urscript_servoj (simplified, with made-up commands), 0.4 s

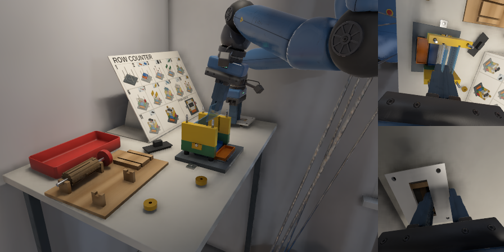R joints 10 -3 86 0 -82 -9, 401 -273 25, 0 0 -100, 2 100 0, 33. L joints -41 -6 110 -10 -97 -52, 366 17 153, 21 4 -98, 98 -2 21, 3. Torso joints 808. Base. Camera 129 626 326, 44 -83 -34, -88 -47 2
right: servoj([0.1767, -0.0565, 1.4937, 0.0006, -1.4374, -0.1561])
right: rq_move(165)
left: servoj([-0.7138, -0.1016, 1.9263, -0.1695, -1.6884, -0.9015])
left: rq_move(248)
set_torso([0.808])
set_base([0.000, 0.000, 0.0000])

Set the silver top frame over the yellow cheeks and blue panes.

right: servoj([0.1769, -0.0562, 1.4927, 0.0008, -1.4368, -0.1563])
right: rq_move(195)
left: servoj([-0.7139, -0.1025, 1.9104, -0.1694, -1.6721, -0.8976])
left: rq_move(255)
set_base([0.000, 0.000, -0.0002])
